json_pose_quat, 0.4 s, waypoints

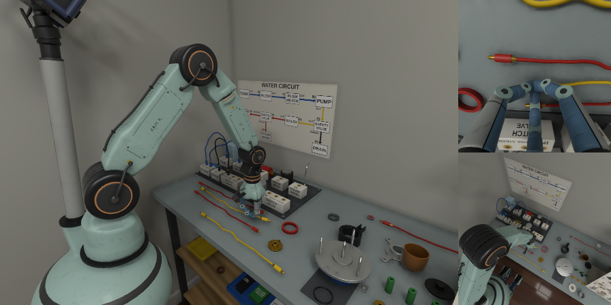R 409 -81 22, 0 -1 -100, 45 89 -1, 0, tips 0 -6 147, 5 1 145, -10 7 147. Base. Camera -154 -593 590, 62 69 -38, 73 -68 -5
{"arm": {"position": [0.409, -0.081, 0.022], "rotation": [0.002, -0.233, -0.973, 0.003], "gripper": 0.000, "thumb": [0.000, -0.006, 0.147], "index": [0.005, 0.001, 0.145], "middle": [-0.010, 0.007, 0.147]}, "base": [0.000, 0.000, 0.000]}

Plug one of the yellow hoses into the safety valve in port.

{"arm": {"position": [0.408, -0.081, 0.072], "rotation": [0.002, -0.233, -0.973, 0.004], "gripper": 0.023, "thumb": [0.000, 0.016, 0.133], "index": [-0.018, -0.011, 0.126], "middle": [0.018, -0.011, 0.125]}}
